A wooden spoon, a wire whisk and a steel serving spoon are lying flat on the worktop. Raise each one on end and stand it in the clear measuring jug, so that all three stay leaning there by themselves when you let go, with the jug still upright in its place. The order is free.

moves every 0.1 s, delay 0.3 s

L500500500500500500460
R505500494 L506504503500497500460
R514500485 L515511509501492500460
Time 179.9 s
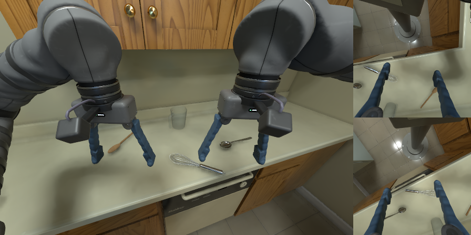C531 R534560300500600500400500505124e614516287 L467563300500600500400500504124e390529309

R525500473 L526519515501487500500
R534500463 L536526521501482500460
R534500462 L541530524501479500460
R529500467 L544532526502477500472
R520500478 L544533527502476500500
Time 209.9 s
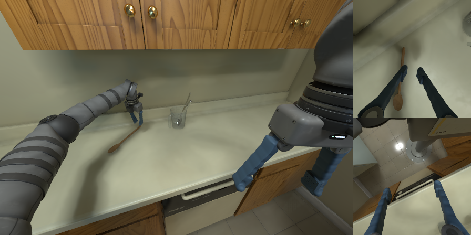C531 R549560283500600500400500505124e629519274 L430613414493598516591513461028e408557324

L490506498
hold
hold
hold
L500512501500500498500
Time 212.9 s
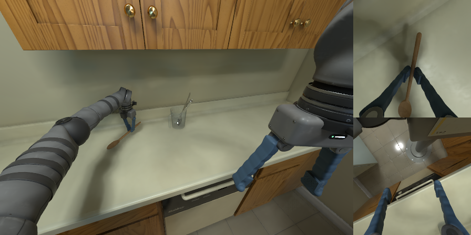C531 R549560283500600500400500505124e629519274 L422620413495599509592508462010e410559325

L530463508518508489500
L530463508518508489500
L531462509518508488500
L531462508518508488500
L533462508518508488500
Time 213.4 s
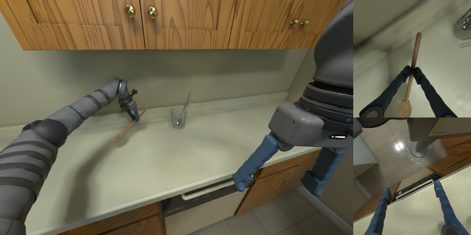C531 R549560283500600500400500505124e629519274 L434602417511593535588507453010e396559319

L534460508518508487500
L536460508517509487500
L537459508517509487500
L539459508516509487500
L540458508516509486500
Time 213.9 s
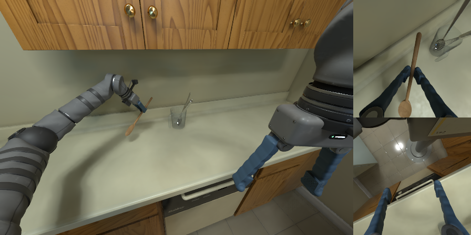C531 R549560283500600500400500505124e629519274 L449585421532577555583505444010e391563315

L540457508516508486500e510516504
L541457507516509485500
L543457506516509485500
L543457507515509485500
L543457507515509485500
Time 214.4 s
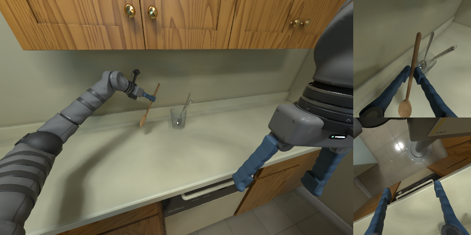C531 R549560283500600500400500505124e629519274 L464568424551556565577504436010e393567316

L543458507514509484500
L543464508514509484500
L543472509513508483500
L539483509512507484500
L532492509510505487500
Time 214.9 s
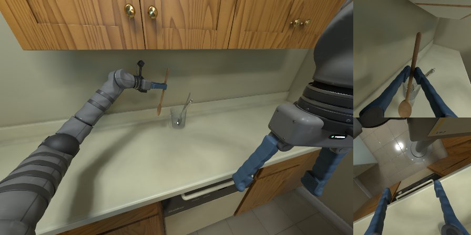C531 R549560283500600500400500505124e629519274 L485548428572524565567503425010e405574321

L521498506507504491500
L511500504
hold
L501500500
hold
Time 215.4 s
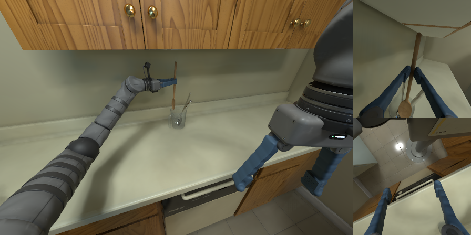C531 R549560283500600500400500505124e629519274 L498544431579503561561502421010e416581324

hold
Le496497500
Le488489499
L501499499e481481499
Le478476498
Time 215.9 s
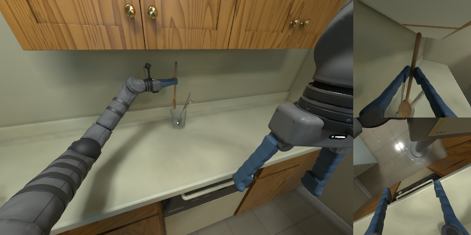C531 R549560283500600500400500505124e629519274 L498544431579502561561502421010e416582324

Le479474498
Le481473498
Le484473498
Le486473498
Le488474498
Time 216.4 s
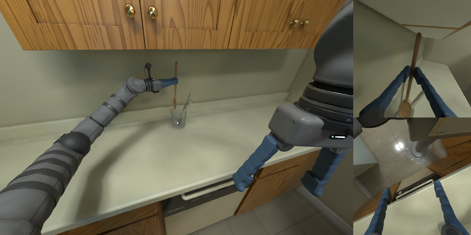C531 R549560283500600500400500505124e629519274 L499543431579502561561502421010e408572323

Le490475498
Le492476498
L499500501e494478498
Le497485499
hold
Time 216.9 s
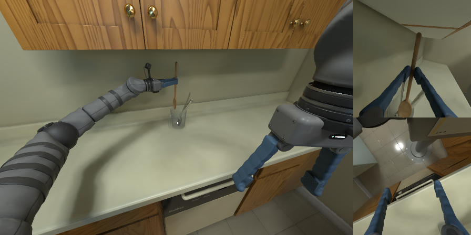C531 R549560283500600500400500505124e629519274 L498544431579502561561502421010e403561322

L499501500
hold
hold
hold
L496502501502500496500
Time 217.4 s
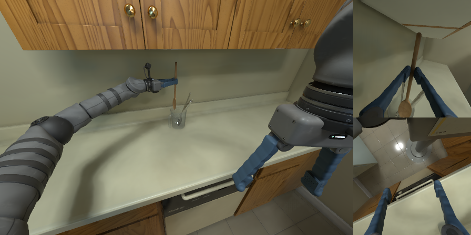C531 R549560283500600500400500505124e629519274 L498544431579502561561502420010e402557322

L491507502504500493500
L490523502504500492500
L492537501504500494500
L496548499503500496500
L498551499
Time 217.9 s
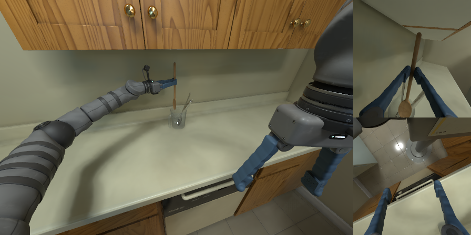C531 R549560283500600500400500505124e629519274 L496547432579496561561501421010e402565322

L499551499501501498500
L499548499501501498500
L498543498501500498500
L497535497502500498500
L497529497502500498500
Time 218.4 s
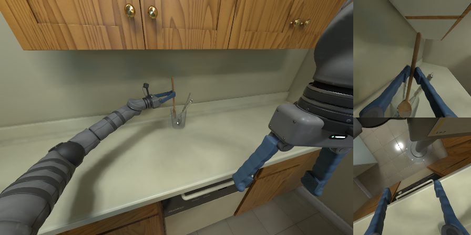C531 R549560283500600500400500505124e629519274 L495568431580491560560501420010e405585319

L497525497502500498500
L498521497502500498500
L498516498502500498500
L499510498
hold
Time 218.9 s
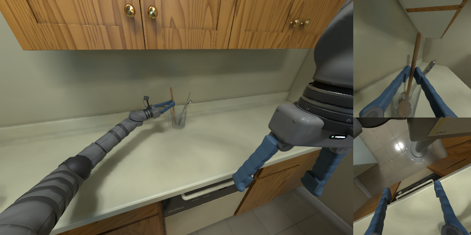C531 R549560283500600500400500505124e629519274 L494580430579487560560502420010e408596315

hold
hold
L500500500500500500530
hold
hold
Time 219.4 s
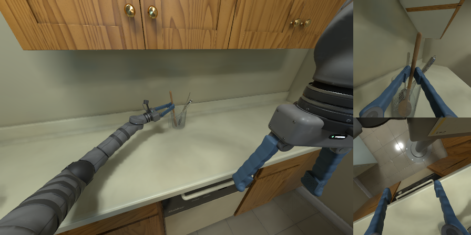C531 R549560283500600500400500505124e629519274 L493583430579485559560503420010e410600314

hold
hold
hold
L498499499
L491496494
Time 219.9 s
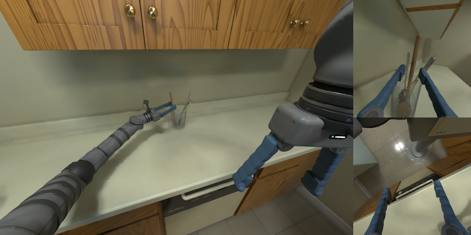C531 R549560283500600500400500505124e629519274 L493583430579485559560503420041e410601314

L482492487
L472488479
L464485473
L460482470
L459481469e453488474
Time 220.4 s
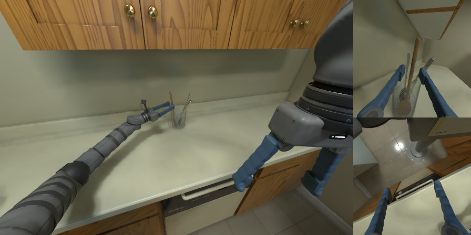C531 R549560283500600500400500505124e629519274 L488581426579485560561503421041e403600311

L459481469
L460482470
L466485474
L474488480
L485493489
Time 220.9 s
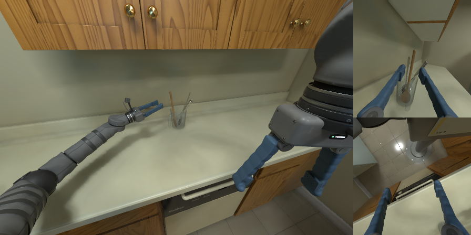C531 R549560283500600500400500505124e629519274 L470573412578485560561502421041e383595299

L493497495
hold
hold
hold
hold
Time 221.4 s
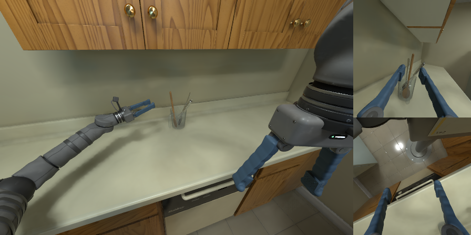C531 R549560283500600500400500505124e629519274 L463570407579485560561503421041e377593293

hold
hold
hold
hold
hold
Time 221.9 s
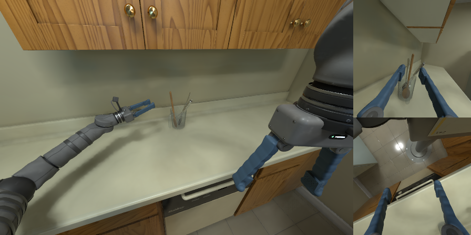C531 R549560283500600500400500505124e629519274 L463570407579485560561503420041e377594293

hold
hold
hold
hold
hold
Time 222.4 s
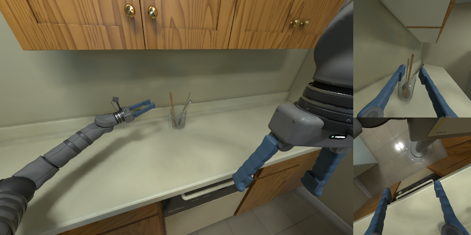C531 R549560283500600500400500505124e629519274 L463570407579485560561503420041e377594293

hold
hold
hold
hold
hold
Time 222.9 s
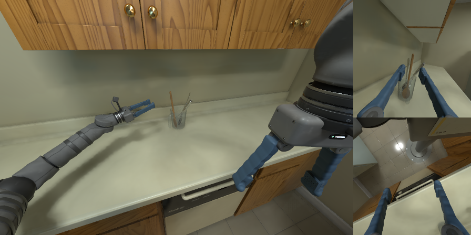C531 R549560283500600500400500505124e629519274 L463570407579485560561503420041e377594293

done
